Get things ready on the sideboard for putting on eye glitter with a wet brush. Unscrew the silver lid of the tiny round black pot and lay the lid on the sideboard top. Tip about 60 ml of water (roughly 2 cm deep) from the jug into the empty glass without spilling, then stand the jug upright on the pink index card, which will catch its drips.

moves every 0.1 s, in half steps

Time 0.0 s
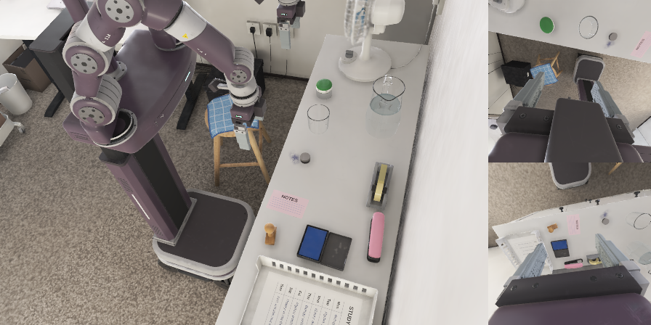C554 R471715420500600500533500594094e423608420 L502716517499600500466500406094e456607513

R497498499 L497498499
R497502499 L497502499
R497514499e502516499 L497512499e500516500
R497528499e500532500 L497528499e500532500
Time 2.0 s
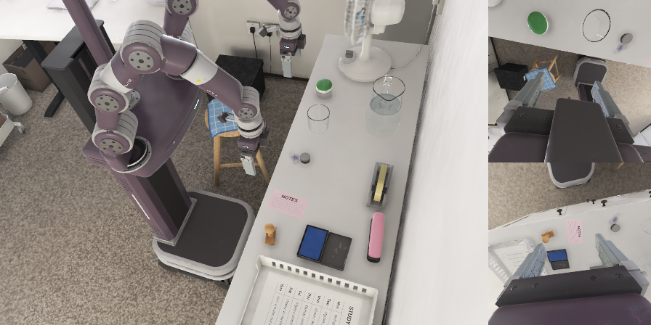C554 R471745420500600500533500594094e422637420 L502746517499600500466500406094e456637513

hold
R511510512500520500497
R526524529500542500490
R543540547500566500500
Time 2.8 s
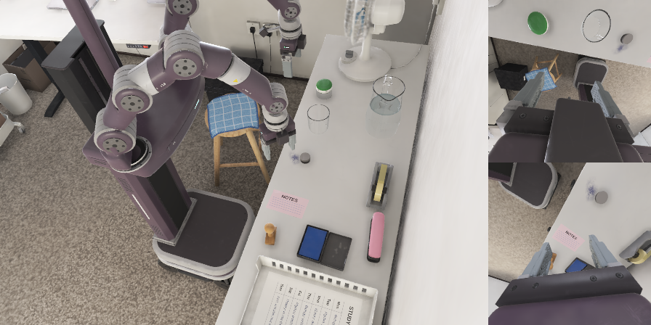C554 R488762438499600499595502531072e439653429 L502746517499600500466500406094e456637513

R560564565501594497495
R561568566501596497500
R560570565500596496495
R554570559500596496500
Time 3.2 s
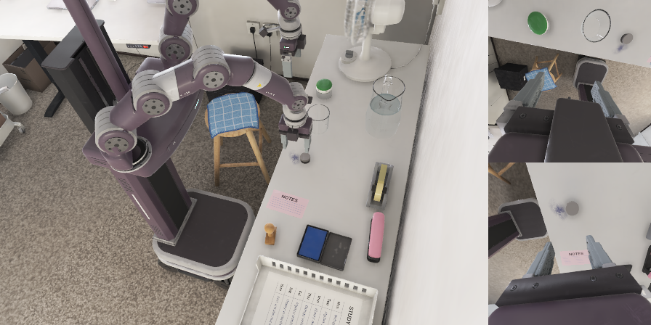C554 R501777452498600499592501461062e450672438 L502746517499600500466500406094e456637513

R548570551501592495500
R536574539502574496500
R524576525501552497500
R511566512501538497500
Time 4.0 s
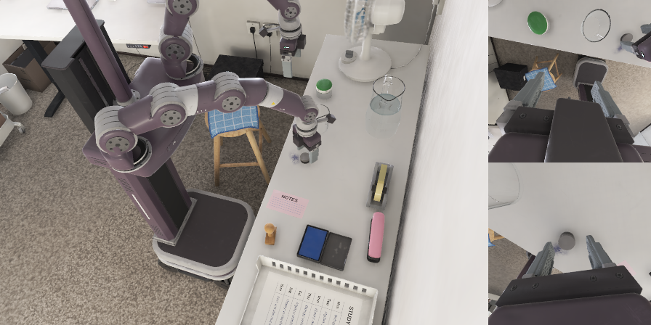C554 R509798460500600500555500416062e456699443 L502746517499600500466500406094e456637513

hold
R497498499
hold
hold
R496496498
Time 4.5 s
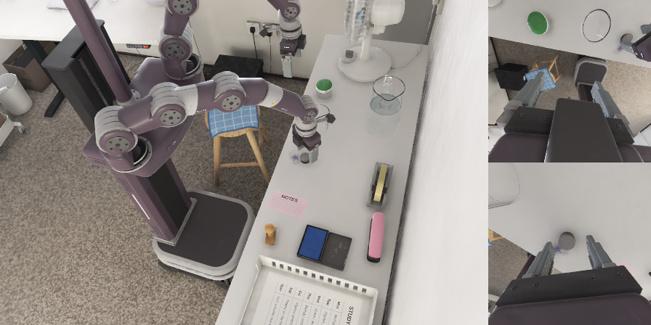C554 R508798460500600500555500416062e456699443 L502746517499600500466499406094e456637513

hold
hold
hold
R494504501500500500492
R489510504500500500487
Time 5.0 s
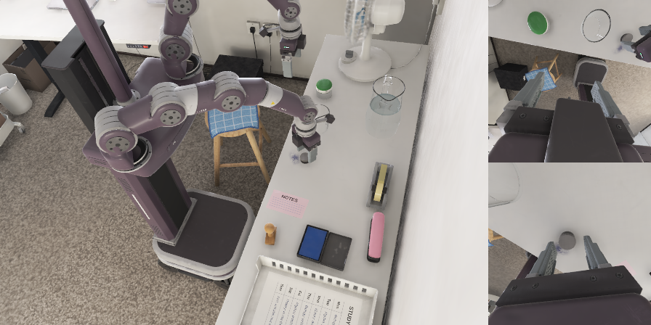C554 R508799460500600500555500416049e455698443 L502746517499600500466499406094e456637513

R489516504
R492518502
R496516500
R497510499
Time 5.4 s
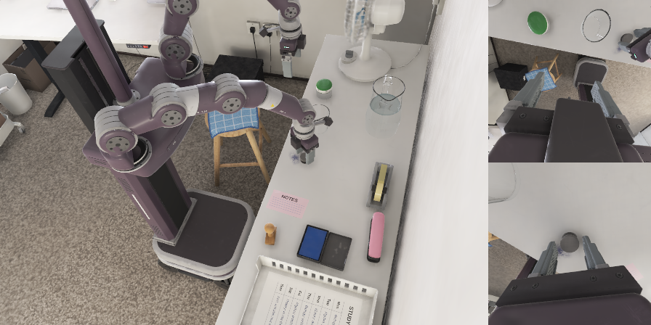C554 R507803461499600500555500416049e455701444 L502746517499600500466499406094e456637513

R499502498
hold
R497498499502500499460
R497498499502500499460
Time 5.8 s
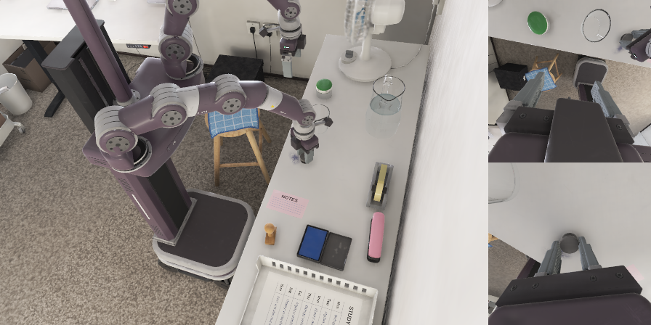C554 R507803461500600500555500416035e455701444 L502746517499600500466499406094e456637513

R497498499500500500464
hold
hold
R499504498
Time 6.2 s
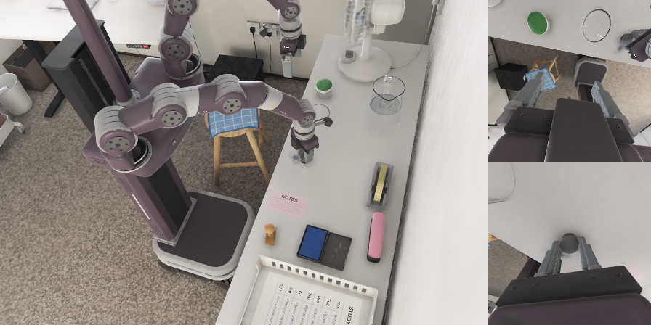C554 R507803461500600500555500416035e455701444 L502746517499600500466499406094e456637513

R499508498500498500500
R496508498500484500500
R496508498500468500500
R496508498500448500500
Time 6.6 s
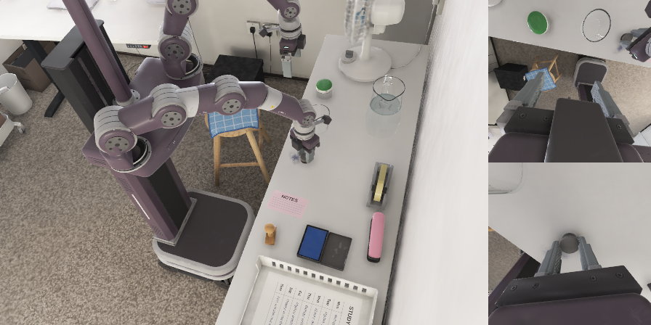C554 R507803461500600500568500427035e455702444 L502746517499600500466499406094e456637513

R496508498500432500500
R496508498500412500500
R495508499500398500500
R495508499500390500500
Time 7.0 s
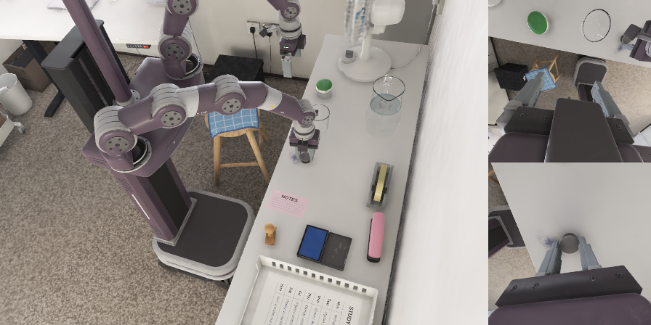C554 R507803461500600500599500486035e455702444 L502746517499600500466500406094e456637513

R495508499500390500500
R495508499500390500500
R495508499498390501500
R495508499498390501500
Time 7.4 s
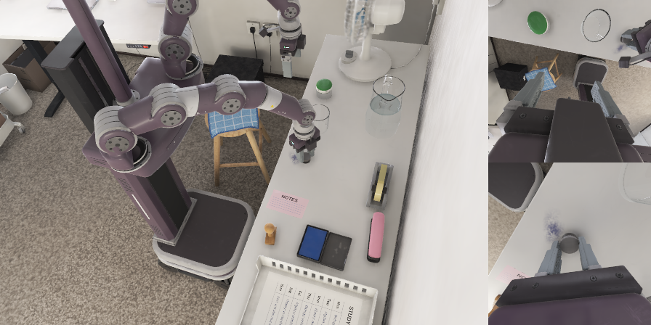C554 R507803461501600500578500562035e455702444 L502746517499600500466499406094e456637513

R494508497501390502500
R494508497501390502500
R494510497498390501500
R494510497498390501500
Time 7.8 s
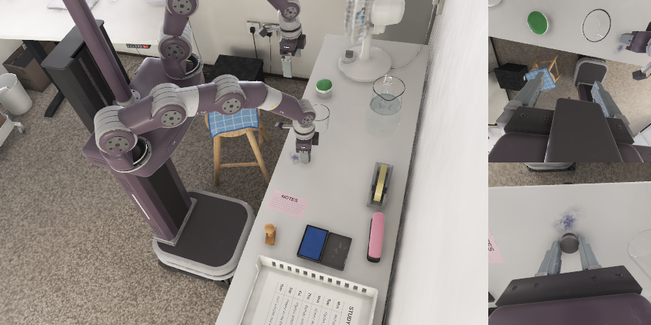C554 R507803461501600500508500600035e455702444 L502746517499600500466499406094e456637513

R494510497498390501500
R494510497498390501500
R494510497498390501500
R494510497500390500500
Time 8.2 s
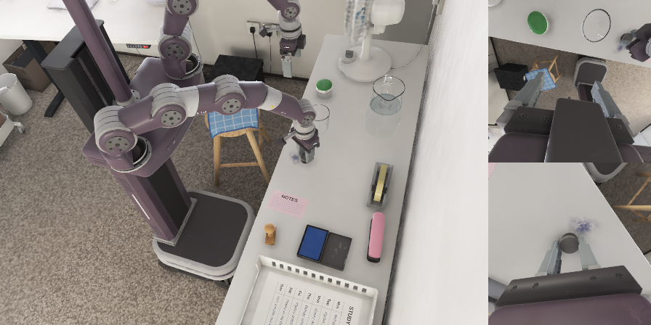C554 R507803461500600500433500574035e455702444 L502746517499600500466499406094e456637513

R494510497500390500500
R494510497498390501500
R494510497498390501500
R495510496498392501500
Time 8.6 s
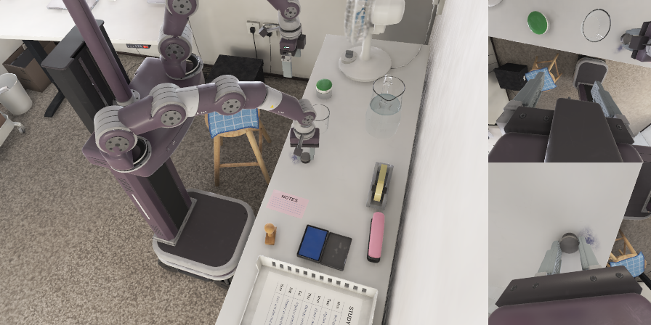C554 R507803461500600500400500501035e455702444 L502746517499600500466499406094e456637513

R495510496500392500500
R495510496500390500500
R495510496500390500500
R495510496499390498500
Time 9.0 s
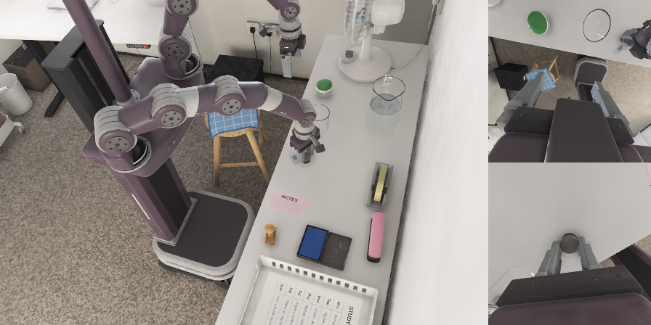C554 R507803461500600501430500428035e455702444 L502746517499600500466499406094e456637513

R494510497499398498500
R494502497498436501500
R494492497498476501500
R496476498500494500500
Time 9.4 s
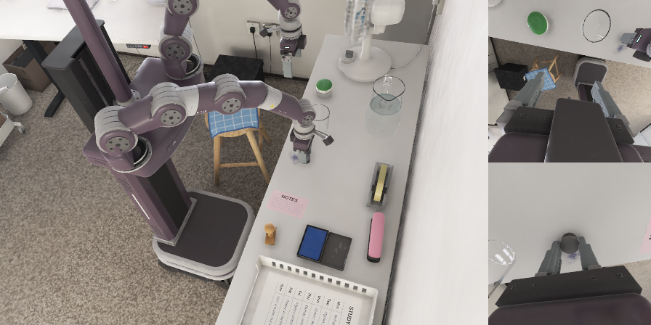C554 R507802460500600500463500407035e455701444 L502747517499600500466499406094e456637513

R497462499
R496472500
hold
hold
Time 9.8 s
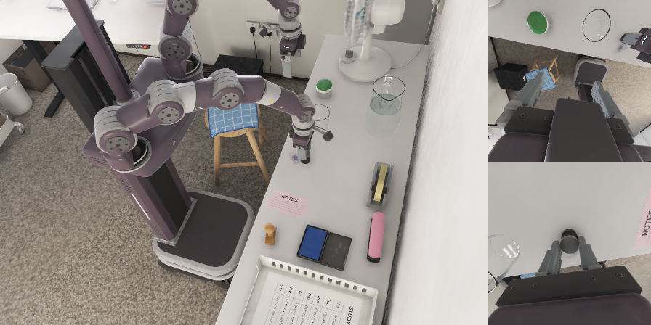C554 R507797461500600500463500407035e455696444 L502746517499600500466499406094e456637513

hold
hold
R506498483500506500500
R517498465500512500500
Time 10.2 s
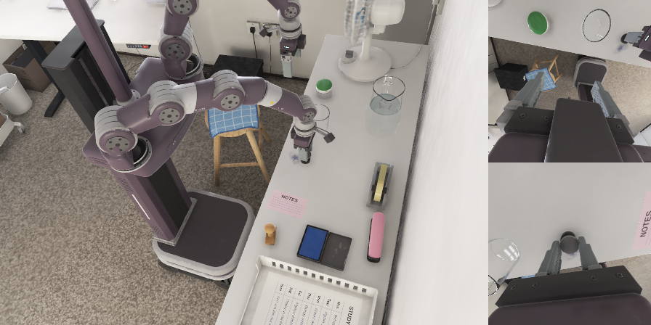C554 R508797458500600500460500408035e455697443 L502746517499600500466499406094e456637513

R526498446500520500500
R534500434500524500500
R531510441500522500500
R522522455499516498500
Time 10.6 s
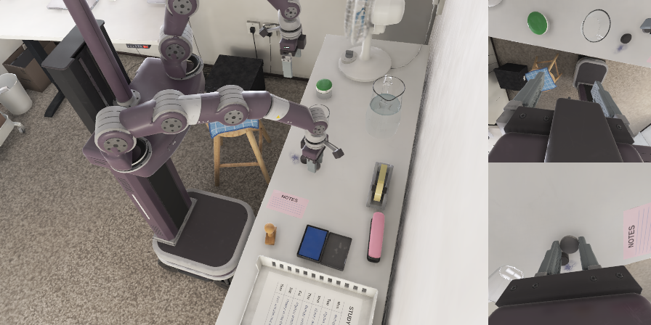C554 R515799446499600500447500415035e458703435 L502746517499600500466500406094e456637513

R511532475499508498500
R502536492
R497526499
R497514499501500497519
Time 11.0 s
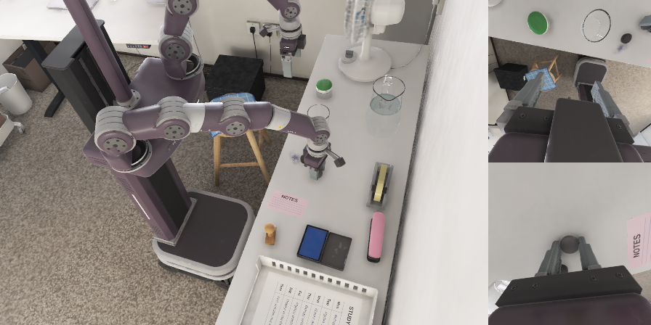C554 R516806444499600500445500417036e458713434 L502746517499600500466499406094e456637513

hold
R497500499
hold
hold
hold
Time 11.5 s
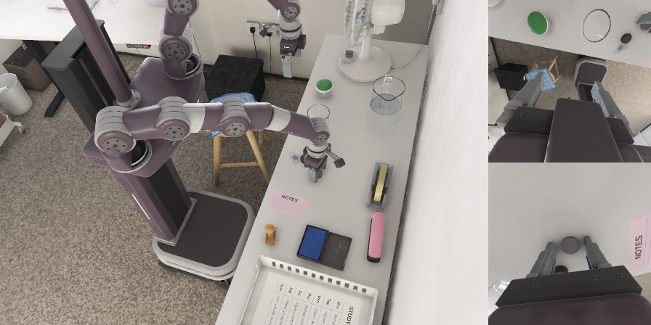C554 R516806444500600500445500417054e457713434 L502746517499600500466499406094e456637513

R497470499500504500500 L517506502500488493495
R497440499500510500500 L541516504500476484485
R497404499500516500500 L567526508498462473500
R495380499500522500500 L584530509497450467490
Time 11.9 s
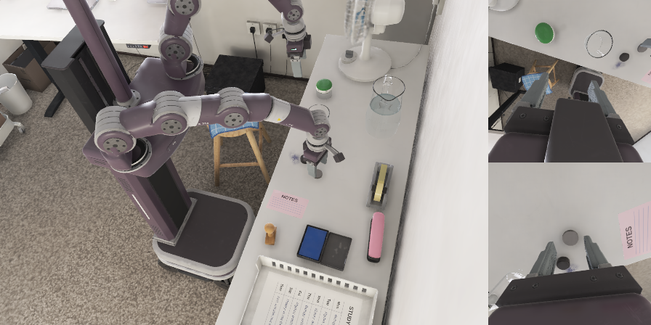C554 R516795444500600500439500421054e458701434 L511750518510600500483502402079e459640514

R490370490500524500500 L588530512493446465500
R480372477499526503500 L588526512490446462490
R462384455499526503500 L586524513487448461500
R446402434501526502500 L583520512484448461489
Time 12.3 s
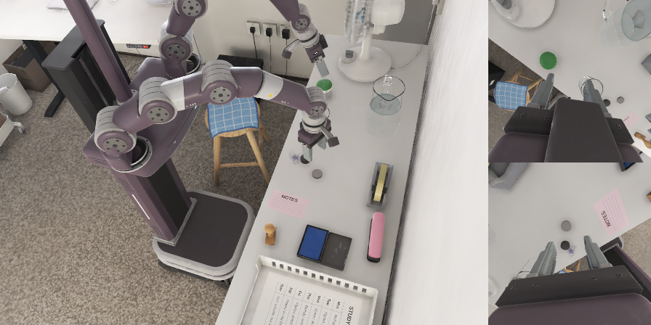C554 R513769440501600500425501434054e453675431 L530757521534594503522495403059e467648515

R432428417501526502500 L579516512482450460500
R423446406499526503500 L574512513479450459490
R419458399499524503500e476460470 L570510513473452458500e534540506
R419464399499522503503 L565508513472456459490
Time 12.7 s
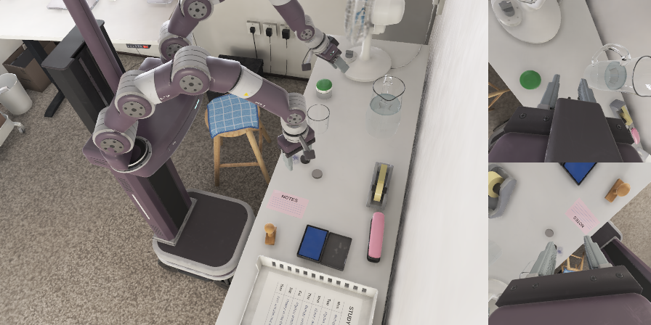C554 R498756420501600500414501449054e442657420 L547761524557582506551470420038e474656516

R416466398499522503500 L562504511469460458500
R416468398499522503510 L556500509466462457487
R418468397499522503500 L553498500462470455500
R418468397499522503511 L552496486460480454497
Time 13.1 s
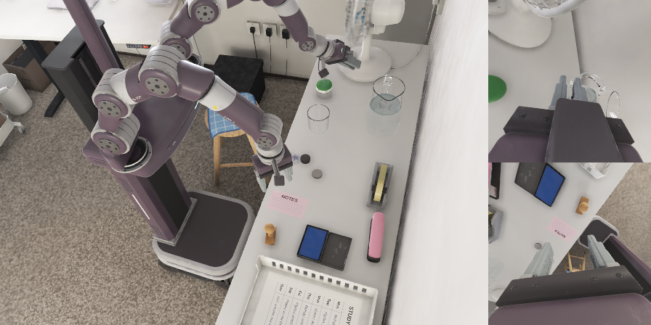C554 R481750399501600501407501463067e429646410 L560762526578563507556436447015e480666518

R416468398498522501500 L545492470455492454500
R416468398498522501510 L534492455450502457500
R416466398499522503500 L518492443445510460500
R420468401499522503506 L507496440446516466500
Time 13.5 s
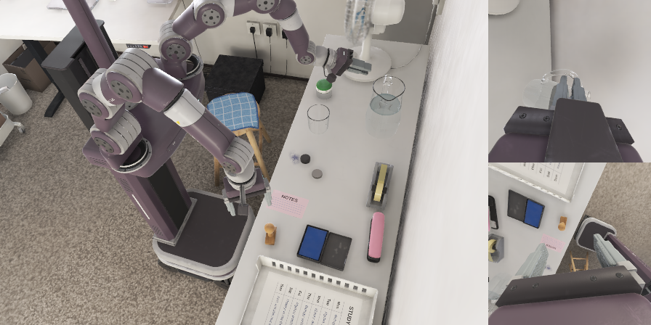C554 R465743377501600501402501479088e417640401 L569761517593536490533409476012e484678519

R433474419498518504500 L509518451459514477500
R450482441497512502500 L517542465475510484500
R473490469498506501500 L519548480488506491500
L514540492
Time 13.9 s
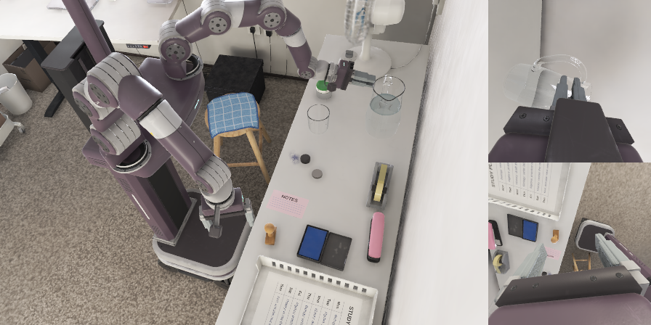C554 R454739364501600501401501489094e411638397 L572768509595521477521402494012e488693519

L506522499
L500506500
hold
L497496499
